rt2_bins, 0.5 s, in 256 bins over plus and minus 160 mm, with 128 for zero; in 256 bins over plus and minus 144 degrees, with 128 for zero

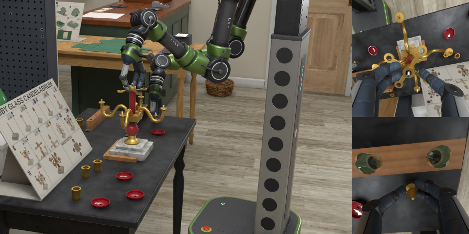R 403 166 763, 0 0 -100, 16 -99 0, 15, tips 0 -16 144, 12 16 146, -12 16 146. L 342 524 1001, 1 -3 -100, 16 99 -3, 36, tips 0 26 146, 12 -29 147, -12 -25 147. Base. Camera -439 2148 1491, 33 -89 -32, -93 -36 3

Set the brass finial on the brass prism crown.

0 155 87 175 128 129 126 254 128 130 128 128 127 127 128 126 127 128 128 146 128 128 129 185 128 128 128 128 131 128 128 128 128 128 128 128
